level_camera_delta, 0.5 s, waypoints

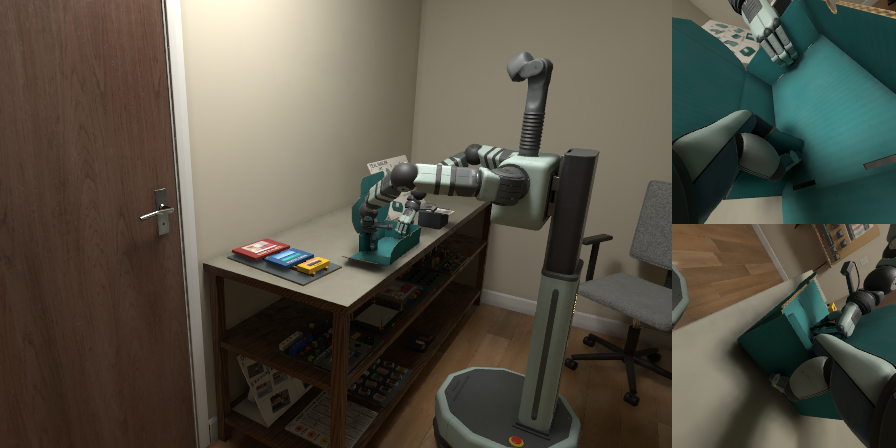R 309 612 1860, -10 99 6, -53 0 -84, 9, tips 13 34 102, 16 55 105, 3 55 104, -10 56 102. L 160 617 1721, -1 100 2, -19 2 -98, 0, tips 16 -27 103, 17 -37 104, 4 -33 102, -9 -31 98. Base. Camera 1413, 1 29 96, 100 -2 0

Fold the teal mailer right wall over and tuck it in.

R472505518500500500491t502514494i501490497m500497500r500498501 L499509500499499498500t502466480i496521486m501507495r500498501 B500500500
